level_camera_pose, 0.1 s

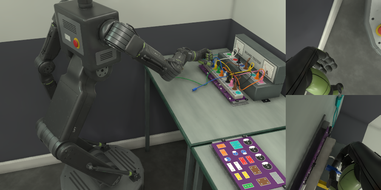R 412 808 1544, 90 32 -29, 31 -1 95, 0, tips 17 35 106, 18 56 109, 6 45 63, -11 43 56, -22 41 51. L -583 1230 1394, -32 65 -68, 6 -71 -71, 36, tips 15 -21 124, 21 -72 126, 4 -73 125, -12 -73 122, -27 -75 109. Base. Camera 1668, 0 55 83, 100 1 0
R603702636590532471531499595000t500500500i500500500m500500500r500500500l500500500 L354807599468565432506429429036t500500500i500500500m500500500r500500500l500500500 B500500500

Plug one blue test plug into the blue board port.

R603704636590533472531497595000t504524483i506476479 L354807599467565432507429430037m500499500l500499500
